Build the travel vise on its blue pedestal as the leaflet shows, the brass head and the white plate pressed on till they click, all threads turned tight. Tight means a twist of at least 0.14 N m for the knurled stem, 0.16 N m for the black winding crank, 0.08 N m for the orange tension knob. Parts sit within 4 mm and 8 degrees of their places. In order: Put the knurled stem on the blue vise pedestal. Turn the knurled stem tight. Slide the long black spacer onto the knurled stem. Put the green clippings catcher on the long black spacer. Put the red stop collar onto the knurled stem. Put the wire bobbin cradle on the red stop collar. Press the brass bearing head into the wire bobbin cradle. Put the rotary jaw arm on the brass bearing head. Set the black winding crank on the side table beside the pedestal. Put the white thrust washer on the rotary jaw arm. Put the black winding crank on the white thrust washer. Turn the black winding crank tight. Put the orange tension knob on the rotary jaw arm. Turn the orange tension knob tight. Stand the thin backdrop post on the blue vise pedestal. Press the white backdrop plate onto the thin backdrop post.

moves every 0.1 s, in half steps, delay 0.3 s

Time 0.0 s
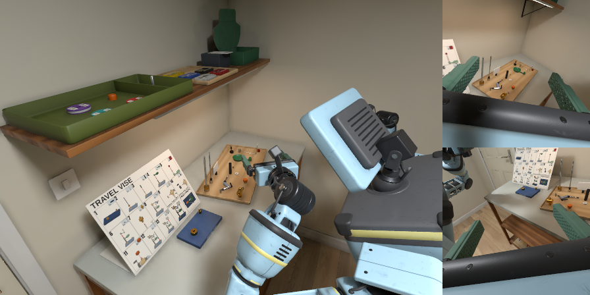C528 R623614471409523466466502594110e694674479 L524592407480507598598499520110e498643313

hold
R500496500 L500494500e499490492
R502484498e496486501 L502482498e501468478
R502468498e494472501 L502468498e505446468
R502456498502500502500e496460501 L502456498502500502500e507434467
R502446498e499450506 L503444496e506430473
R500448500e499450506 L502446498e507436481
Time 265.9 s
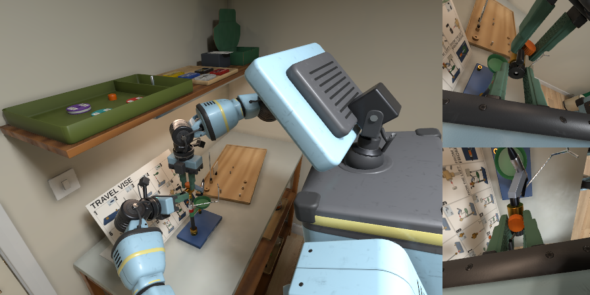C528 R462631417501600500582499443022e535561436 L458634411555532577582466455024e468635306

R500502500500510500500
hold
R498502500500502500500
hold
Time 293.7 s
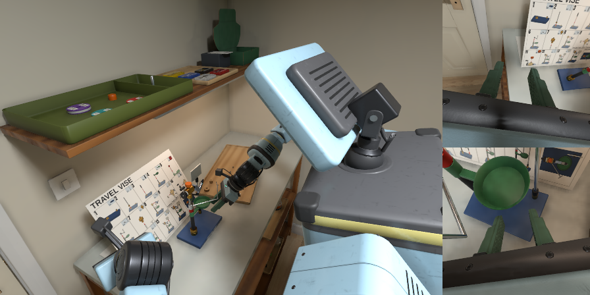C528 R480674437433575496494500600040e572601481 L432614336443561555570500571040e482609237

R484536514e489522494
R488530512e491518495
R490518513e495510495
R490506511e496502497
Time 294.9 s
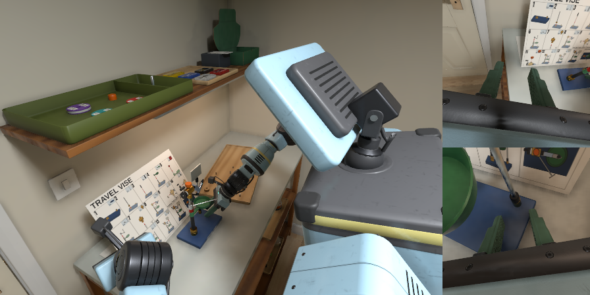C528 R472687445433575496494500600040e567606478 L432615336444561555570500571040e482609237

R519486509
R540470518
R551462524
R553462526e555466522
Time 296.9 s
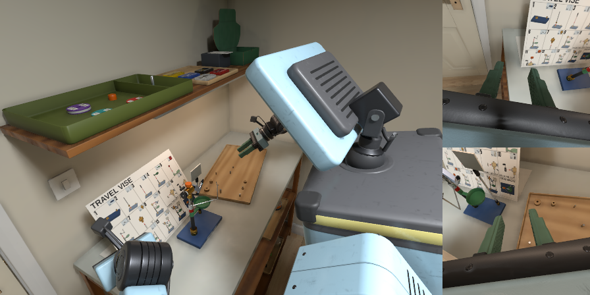C528 R514625476420560495495500600040e635594481 L432615336444561555570500571040e483609236

R510478512
hold
hold
hold
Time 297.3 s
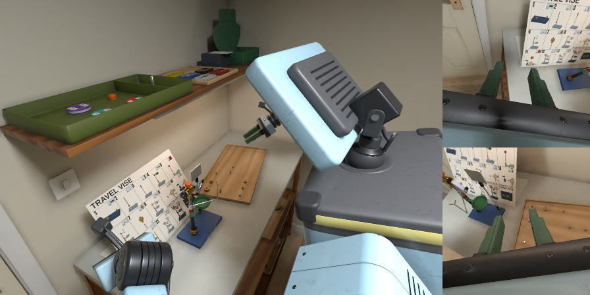C528 R519615480418558495494501600040e640596479 L432615336444561555570500571040e483609236

hold
hold
hold
hold
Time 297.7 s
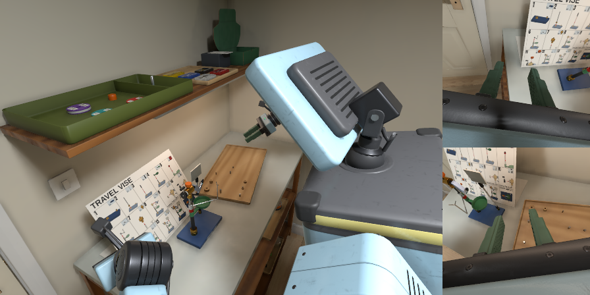C528 R519615480418558495495501600040e640596479 L432615336444561555570500571040e483609236

hold
hold
hold
hold
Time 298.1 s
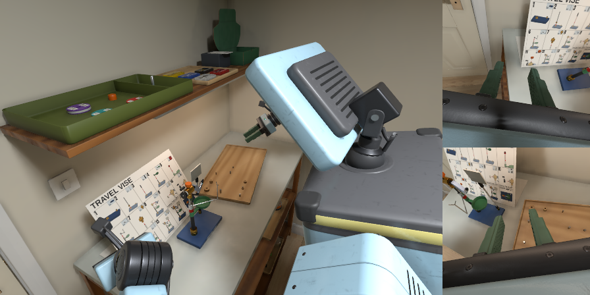C528 R519615480418558495495501600040e640596479 L432615336444561555570500571040e483609236

done
